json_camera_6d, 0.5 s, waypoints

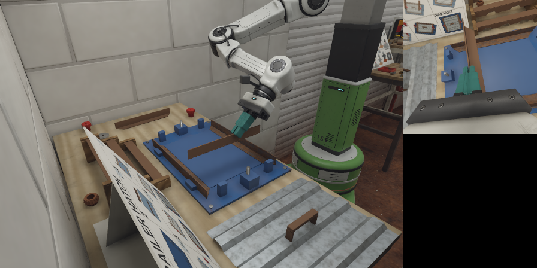R 109 -6 765, -58 82 1, -53 -38 75, 3. Base. Camera 493, -4 -88 -48
{"arm": {"position": [0.109, -0.006, 0.765], "rotation": [-0.619, -0.430, -0.657, -0.534, -0.383, 0.754], "gripper": 0.003}, "base": [0.000, 0.000, 0.000]}

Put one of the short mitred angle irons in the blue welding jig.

{"arm": {"position": [0.157, 0.060, 0.740], "rotation": [-0.606, -0.427, -0.671, -0.555, -0.378, 0.741], "gripper": 0.000}, "base": [0.000, 0.000, 0.000]}
